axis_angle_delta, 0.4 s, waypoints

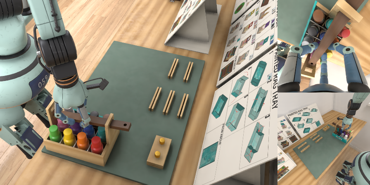R 298 -209 121, 8 0 -100, -5 -100 -1, 27, tips 0 -25 147, 17 11 145, -16 11 145. Base. Camera 601 -722 821, -17 68 -72, 97 26 2

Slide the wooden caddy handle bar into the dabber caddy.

position: 0.1 0.0 1.2; rotation: 0.16 0.99 0.00 7.2; gripper: 1.2; thumb: 0.0 0.7 -0.3; index: 0.0 -0.5 -0.1; middle: 0.1 -0.6 -0.1
base: 0.0 0.0 0.0
